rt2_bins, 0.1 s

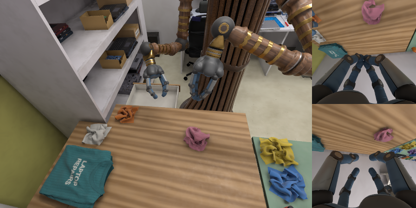R 611 17 1043, 34 67 -66, -40 73 55, 50, tips 0 -35 178, 35 0 179, 0 35 179, -35 0 179. L 578 258 1172, 47 6 -88, -81 43 -40, 4, tips 0 11 179, 12 0 180, 1 -13 180, -10 -2 179. Base. Camera 1010 542 1699, -38 -55 -74, -74 66 -11

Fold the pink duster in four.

0 129 127 126 131 127 134 189 128 128 128 128 128 128 128 128 128 128 128 128 129 126 129 121 127 139 255 128 128 128 128 128 128 128 128 128 128 128 128 128 128 128
